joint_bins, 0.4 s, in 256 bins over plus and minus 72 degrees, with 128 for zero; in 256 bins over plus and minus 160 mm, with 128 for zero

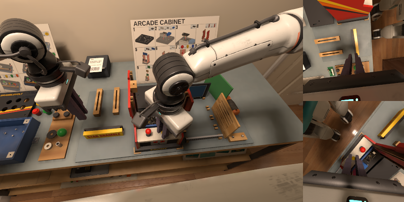R joints 98 27 -105 125 89 -76 -21, 319 -73 119, 1 0 -100, 88 47 0, 14. L joints 108 45 -112 115 -82 76 -26, 406 188 153, 0 0 -100, -100 3 0, 12. Torso joints 389. Base. Head -8 54. Camera 141 -10 549, 58 -8 -81, -14 -99 0

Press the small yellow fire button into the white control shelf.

131 129 131 129 132 126 128 0 128 128 128 129 128 128 128 24 128 128 128 128 128 128
